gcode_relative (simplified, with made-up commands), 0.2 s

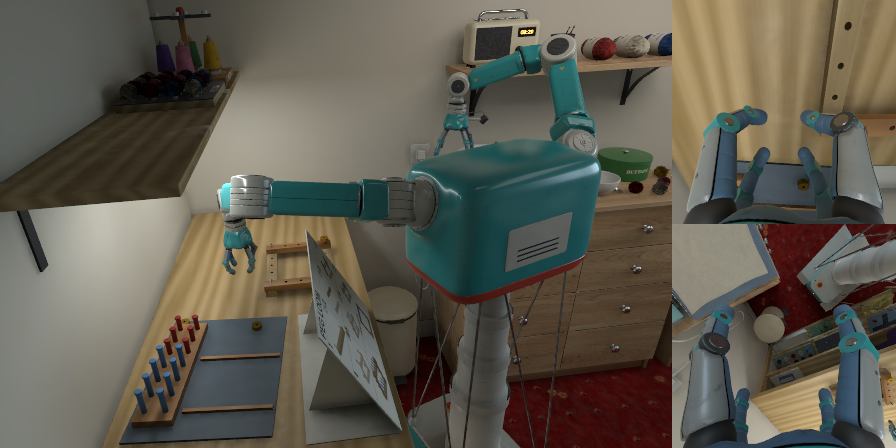R 430 -198 310, 0 0 -100, 0 100 0, 126, tips 0 -73 123, 72 0 123, 0 72 123, -72 0 123. L 423 565 92, 0 0 -100, 43 -91 0, 51, tips 0 33 123, 33 0 123, 0 -32 123, -32 0 123. Base. Camera -775 791 792, 82 -37 -44, -43 -90 -5

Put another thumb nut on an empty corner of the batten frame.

T2 G91 G1 X-15.0 Y43.8 Z-0.5 A0.0 B0.0 C0.0 S52.6
